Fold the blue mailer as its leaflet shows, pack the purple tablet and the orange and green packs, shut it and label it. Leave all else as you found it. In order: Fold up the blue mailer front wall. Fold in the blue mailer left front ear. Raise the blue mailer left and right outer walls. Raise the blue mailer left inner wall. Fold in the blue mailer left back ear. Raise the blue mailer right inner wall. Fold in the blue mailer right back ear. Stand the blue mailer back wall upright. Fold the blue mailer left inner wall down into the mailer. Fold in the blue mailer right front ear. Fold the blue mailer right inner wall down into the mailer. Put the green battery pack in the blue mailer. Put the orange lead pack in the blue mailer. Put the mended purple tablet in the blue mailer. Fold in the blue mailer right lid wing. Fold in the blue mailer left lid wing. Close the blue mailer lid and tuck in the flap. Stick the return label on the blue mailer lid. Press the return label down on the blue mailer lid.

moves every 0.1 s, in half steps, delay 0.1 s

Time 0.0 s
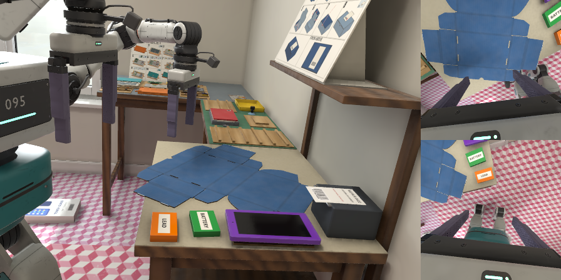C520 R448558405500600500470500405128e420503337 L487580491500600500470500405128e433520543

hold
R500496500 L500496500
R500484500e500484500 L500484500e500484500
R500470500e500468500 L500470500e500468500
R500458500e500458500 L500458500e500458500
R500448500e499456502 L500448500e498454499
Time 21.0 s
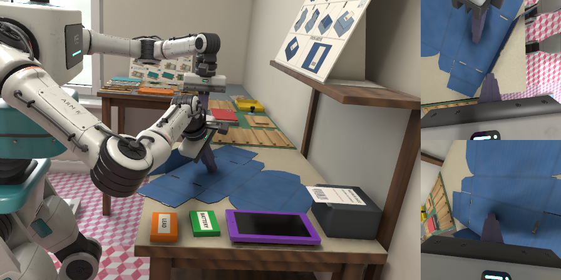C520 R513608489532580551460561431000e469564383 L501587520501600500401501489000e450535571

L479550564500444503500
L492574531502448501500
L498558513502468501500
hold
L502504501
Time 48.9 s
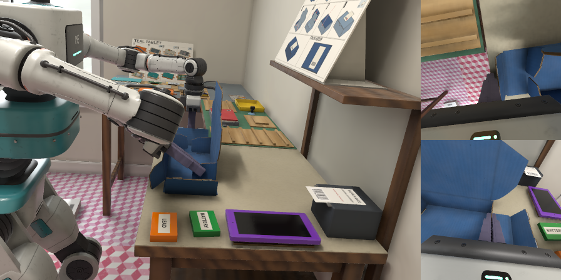C520 R505602467582557505506500400002e481546398 L493609548500600500506500400000e429546588

L502498460
L502484474
L504470481e512484497
L504462478
L504458474496500499512
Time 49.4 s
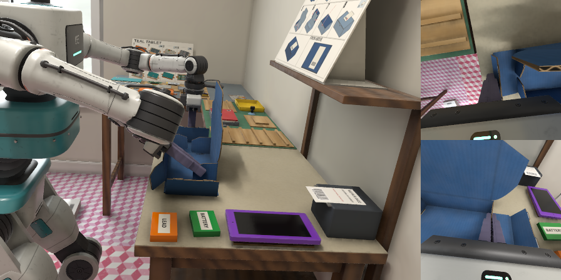C520 R506602467582557504505500400003e481546397 L493606541500600502507502400000e433546585

L504458471
L505462469496502499532
L505466472
L504472471496500499537
L501472486
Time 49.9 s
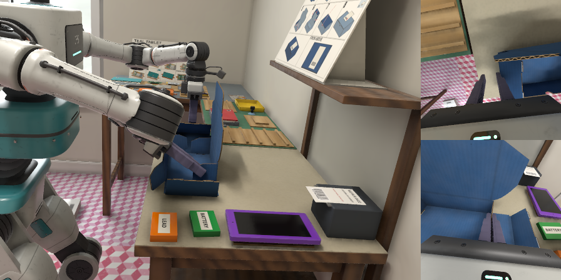C520 R506602467582557504505500400003e481546398 L494595535500600500506500400042e437542583

L502470484500500500500e512480494
L505478466e518476488
L504494454e524484480
L503508451e524496478
L504520454
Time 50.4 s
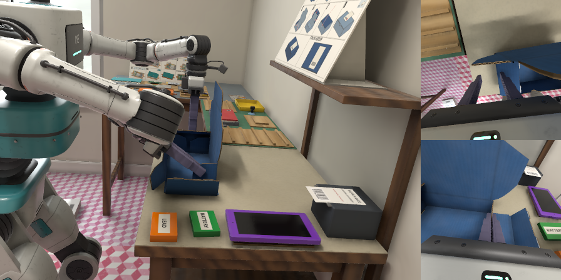C520 R505602467582557505506500400002e481546398 L494590526500600501506501400054e442538580

L504530461
L502536470500500500497
L501538481
L501536491498500499490
L500536500
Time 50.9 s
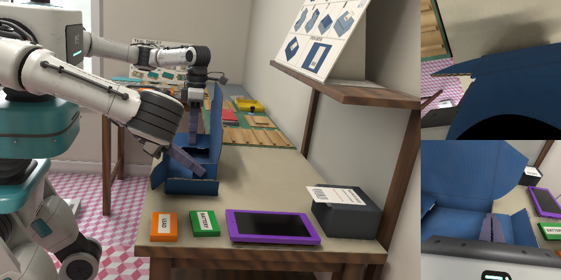C520 R505602467582557505506500400002e481546397 L495599518500600500506500400054e446542574

L501532508500500500474
L499528514
L499520519500500500460
L499512519500500500490
L499512514502502501490
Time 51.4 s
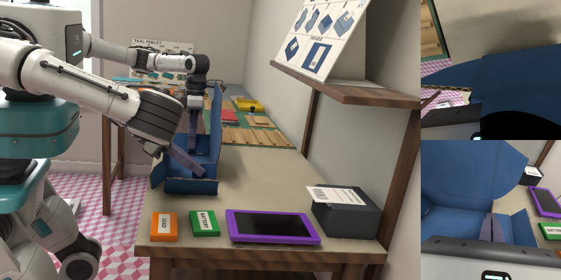C520 R505602467582558505506500400002e481546397 L495603520501600499507499400021e444544576

L498512513502502501490
L497512510502500501491
L497510510503500502479
L498508506
hold
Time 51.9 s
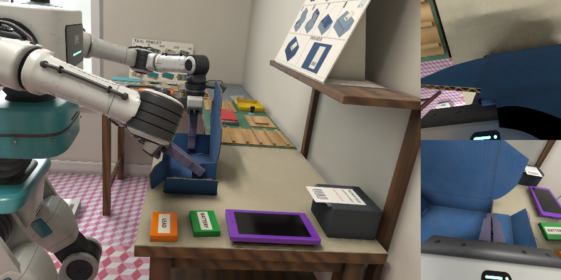C520 R505602468581558505507500400002e481546397 L495604521501600499507499400012e443544577

hold
hold
hold
hold
hold
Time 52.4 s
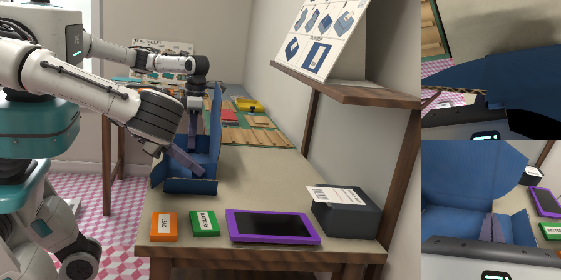C520 R505602468581558505507500400002e481546397 L495604522501600500507500400008e443545577

hold
hold
R501506498499500502514
hold
hold
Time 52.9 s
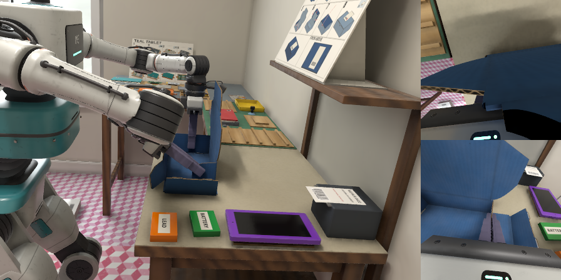C520 R505602468581558505507500400002e481546397 L495604522501600500507500400008e443544577

hold
hold
hold
R497490500500498500500
R484450501499490502500
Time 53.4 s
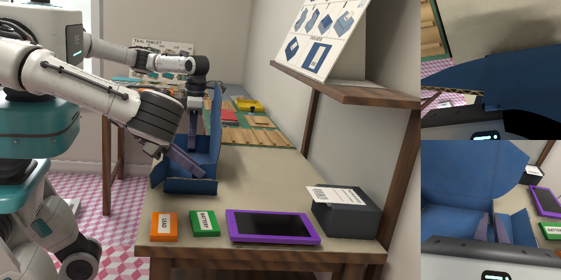C520 R505602467581558506507500400016e481546397 L495604522501600500507500400008e443544576

R471414509498482503500e510450480
R461412531498468506500e508440481
R456430554498458506496e507442490
R454460580496454505500
R456486599496452505492
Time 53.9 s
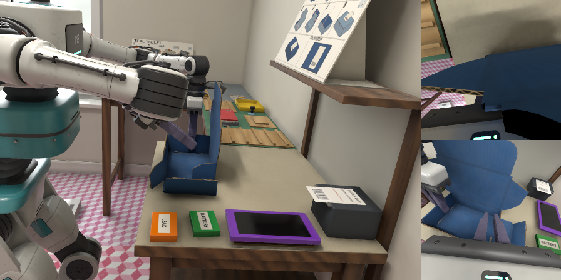C520 R496584476575562526533499406016e482535393 L495604522500600500506500400008e443544576

R460500607497452508500e504488532
R466504609497452508484e504484532
R476508611498452506500e503486530
R485514613498454506500
R491516612499464504500
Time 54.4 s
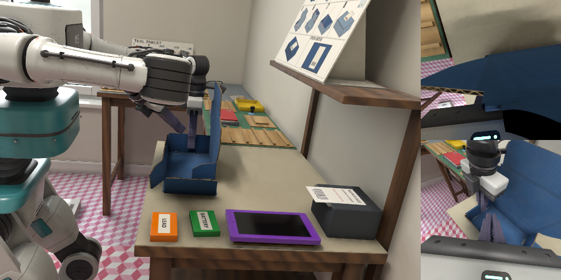C520 R486584505553567552571499429000e484530402 L495604522500600500506500400008e443544576

R493516601499476504500
R496522561e497506545
R499528519e497514518
R503534500e498522499
R502540497e498526496
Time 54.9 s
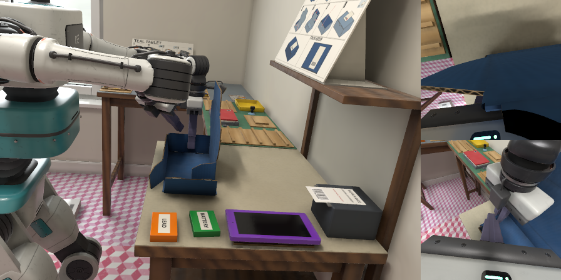C520 R485590522543569558580500440000e483532414 L495604522500600500506500400008e443544576

R502542494
R501554491
R501556491495500504500
hold
hold
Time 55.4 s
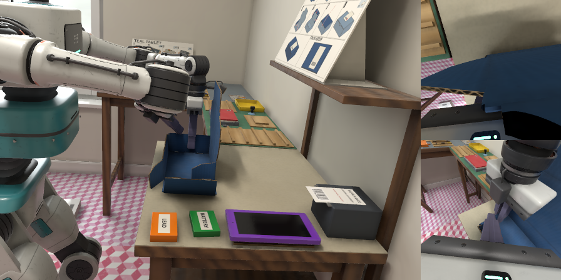C520 R485591522545563563581500441000e483536411 L495604522500600500506500400008e443544576

L498506506499500502510
L499508512499500502507
L498508513
hold
L503502507
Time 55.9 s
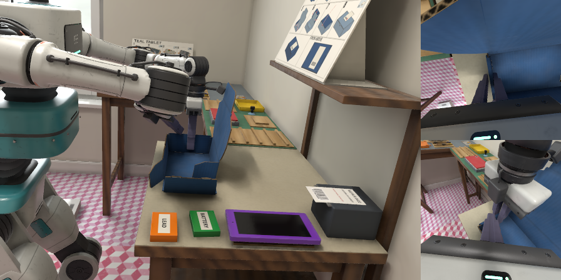C520 R485591522545563563581500441000e483537411 L494605523500600500506500400016e442545577

hold
hold
hold
hold
hold
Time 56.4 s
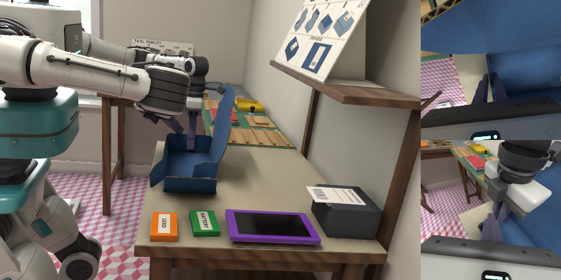C520 R485591522545563563581500442000e483537411 L494605523500600500506500400016e442545577

hold
hold
R501554491
hold
hold
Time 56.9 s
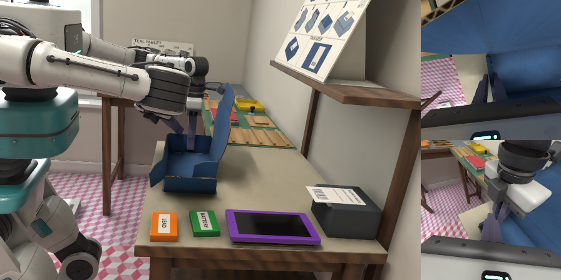C520 R485591522545563563581500442000e483537411 L494606523500600500506500400016e442545577

hold
hold
hold
hold
hold
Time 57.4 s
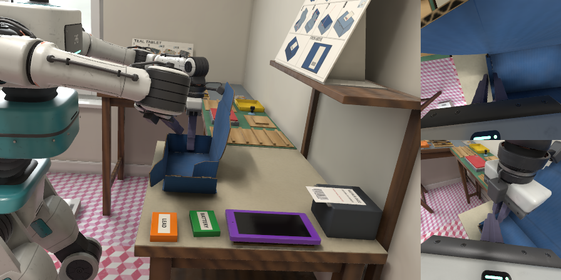C520 R485592522545563563581500442000e483537411 L494606523500600500506500400016e442545577

hold
hold
hold
R499556492
R499560492
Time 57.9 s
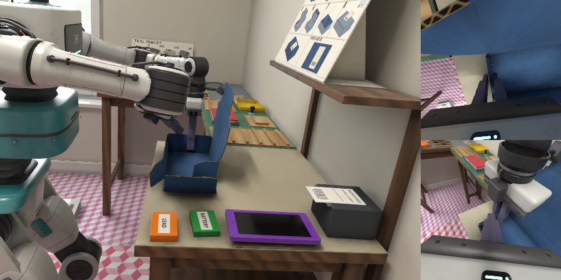C520 R485592522545563563581500442000e483537411 L494606523500600500506500400016e442545577

R499562492
hold
hold
hold
hold
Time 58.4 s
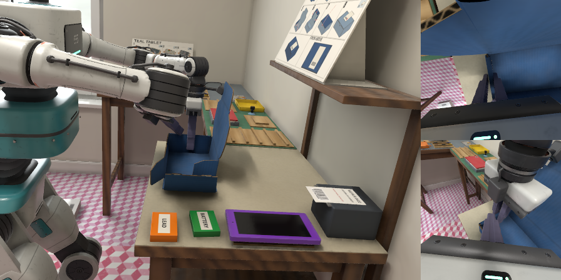C520 R485592522546563563581500441000e483538411 L494606523500600500506500400016e442545577

R497522493 L503490502500500500519
R498486489485502511500e505458506 L503474500
R494468456483504513500e507444480 L503446500
R490458414482508514500e506438447 L500424497
R484474395475512524500e501442447 L501422496e506480499
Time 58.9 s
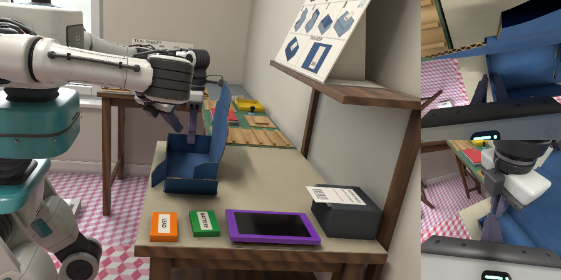C520 R484586512541573555579501439000e484528406 L494595523500600500506499400035e444541577

R478490398468518534500e498450462 L503436490497500500485e512458497
R471500400463520537500e496460475 L505466459480500500500e503472502
R467506399463520537500e496474478 L510488428460498498473
R467510399463520537500e496480478 L512502412451498497500
R465510398463522537500 L512510412448500497465
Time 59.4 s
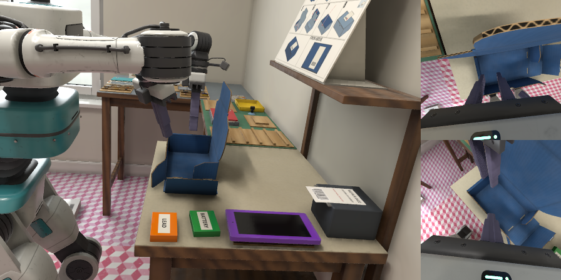C520 R477586488523594527568504427000e483520399 L496586512501598480507480402027e444537578

R465510398464520536500 L509530423446500496500
R466518404468518531500 L508552437451498497500
R474552427479512519500 L506572457465498497500
R484582454 L503584472480500498500
R494562478 L499574487
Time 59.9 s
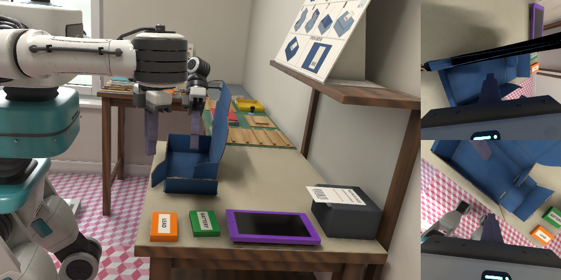C520 R469594465501600500556500417000e482520391 L498599495504582443506443418000e437553579

R501522488499502502500 L500554497
R515512476500514500500 L500540500
R532518459500528500500 L500534500
R552514459500534500500 L500532500
R569506476500534500500e493498473
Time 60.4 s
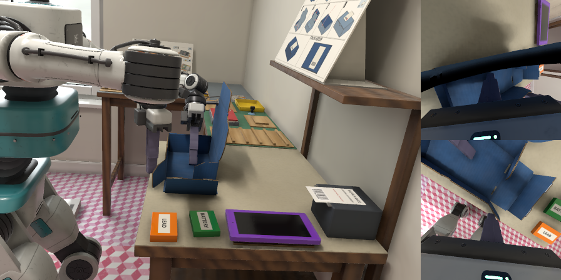C520 R474601456500600500541500409000e480526382 L498608494505580440505440420000e434559578

R574502504500534500500e502496504
R569502528500536500500e509498531
R553502550500536500500
R532500565500532500500
R504500570500518500500
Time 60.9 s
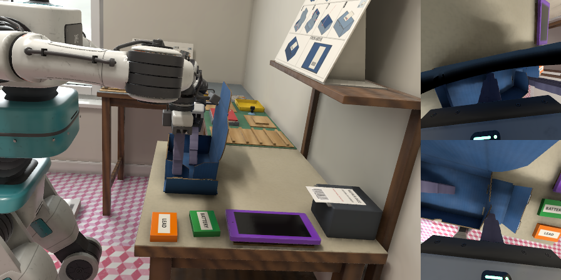C520 R488601463500600500512500401000e481526387 L498608494504580440505440420000e434559578

R482502566
R465502551501502498500
R458494534
R479460515
R501428498e498458489
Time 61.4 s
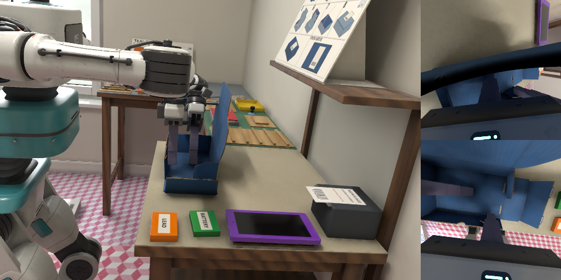C520 R483600476501600499506499400000e484527401 L498608494504580440505440420000e434559578

R524432456e493460451
R542458414e486480416
R549478395e478490400
R547486393 Le501502498
R547494393
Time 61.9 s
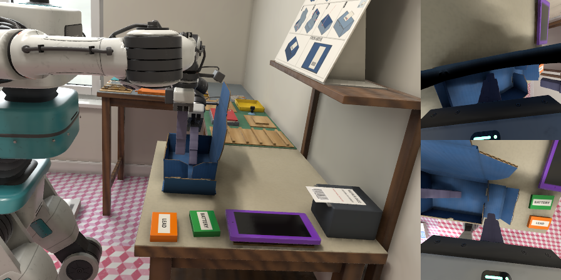C520 R490587458501600501507501400000e481519386 L498608494504580440505440420000e434560578

R544506394
R540530403
R535554421
R521584454
R511600485
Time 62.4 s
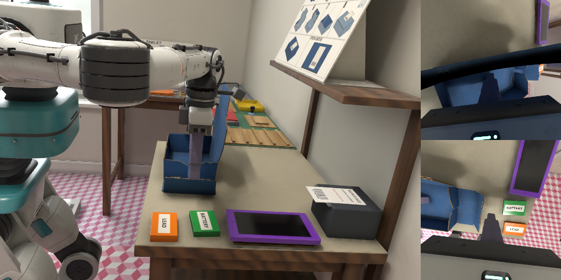C520 R500594434500600501507501400000e472523365 L498608494504580440505440420000e434559578

R504570501
hold
R502502501
hold
R503504502
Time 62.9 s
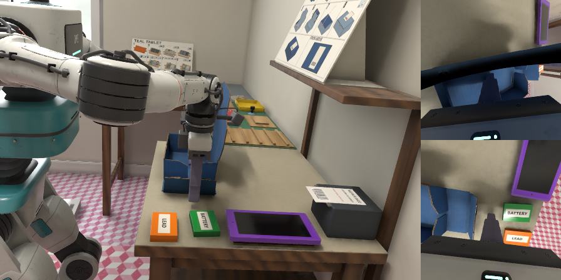C520 R500605433500600500507500400000e471529364 L498608494504580440505440420000e434559578

R497516515
R491528530499502502500e516506526
R491524543e520506534
R498512550500502500500e522502541
R499508553
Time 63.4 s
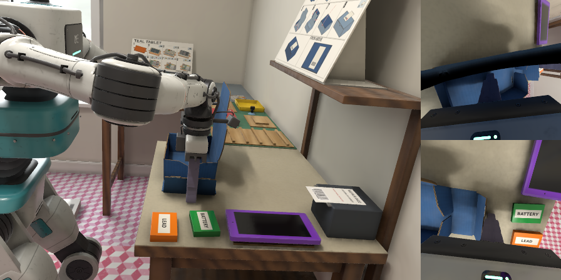C520 R499609440500600500506500400000e474530369 L498608494504580440505440420000e434559578

R499504549
R500492534 L501530496
R503478520 L502530494
R502466524 L501530491
R502460528504500501512 L501530488
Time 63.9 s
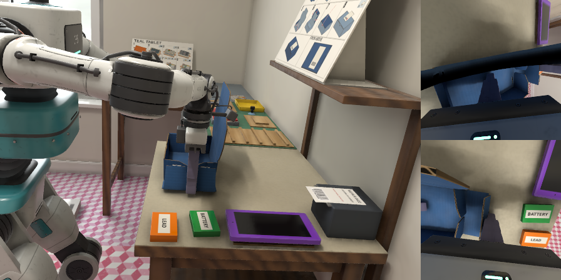C520 R498607447500600498505498400000e478530377 L498608494504581441505441420000e435559578

R501460536 L501532486
R500462537507500500532 L502532484
R500468537
R501474530506498499540 L502532484
R501478526504498501537
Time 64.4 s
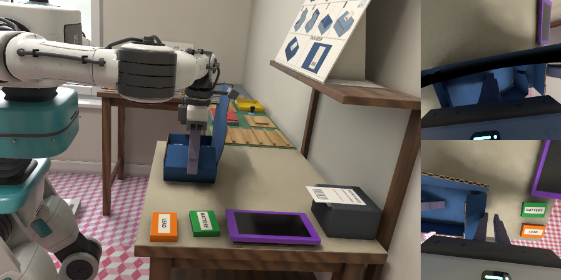C520 R498594453500600499505499400029e480525381 L498608494504581442505442419000e435559578

R502482514
R502482524
R501490540
R502504548e512494548
R502516548
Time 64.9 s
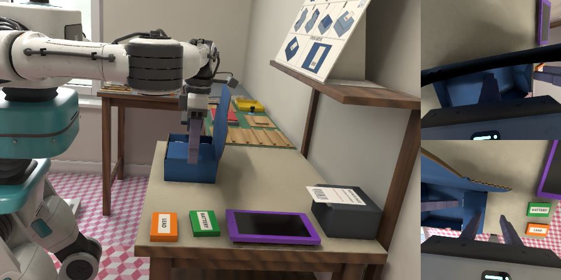C520 R497590462500600500505500400054e481523387 L498608493504581441505441419000e435559578

R502526541
R501534533500500500497
R502538524
R502538514500500500490
R502538504
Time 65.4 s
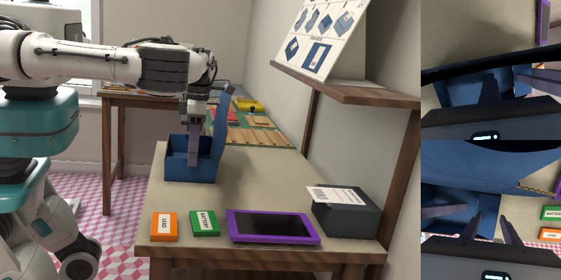C520 R497597471500600499505499400054e483525397 L498608493504581441505441419000e435558577

R502536497502500501474
R505532489
R506526482500500500460
R504518481498500499460
R502512480497500500460
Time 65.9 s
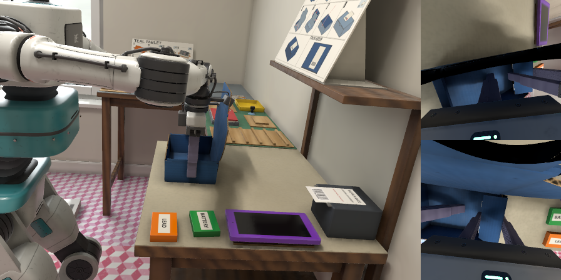C520 R497604470500600501505501400053e483529396 L498608492505580440505440420000e435559577

R503502485497500500490
R503494492497500500490
R501490508503500500490
R501492508500500500490
R502502501497500500460
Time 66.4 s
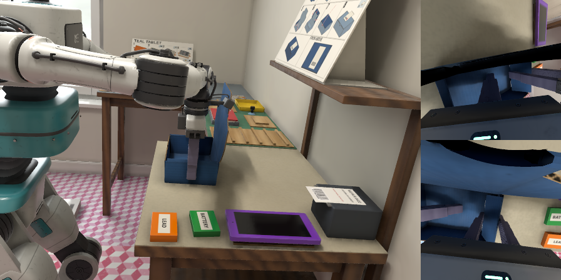C520 R497605468500600501505501400041e483530394 L499608491505580440505439421000e435559577

R502504497
R501502508
hold
R500502520
hold
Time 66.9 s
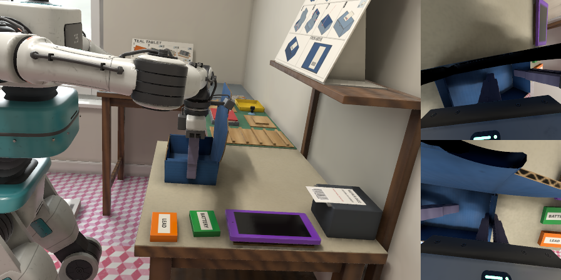C520 R497605465500600499505499400010e483530393 L499608491505580440505440420000e435559577

R502502518
hold
hold
hold
hold
